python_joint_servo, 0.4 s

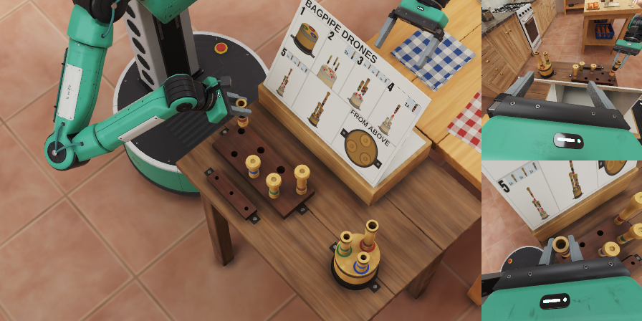R joints 23 45 -25 138 -113 77 -4, 447 -129 171, 31 64 -70, 90 -44 0, 27. L joints 62 32 -27 86 101 -80 126, 692 153 381, 18 -89 -42, -96 -8 -25, 110. Torso joints 567. Camera 1273 -771 1952, -36 27 -89, 68 74 -5
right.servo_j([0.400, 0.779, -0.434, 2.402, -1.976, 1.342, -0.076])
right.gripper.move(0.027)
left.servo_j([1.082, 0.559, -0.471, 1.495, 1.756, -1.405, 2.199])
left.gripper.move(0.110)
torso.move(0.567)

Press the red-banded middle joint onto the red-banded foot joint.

right.servo_j([0.646, 0.687, -0.438, 2.236, -1.918, 1.460, -0.024])
right.gripper.move(0.000)
left.servo_j([1.084, 0.559, -0.471, 1.495, 1.756, -1.405, 2.200])
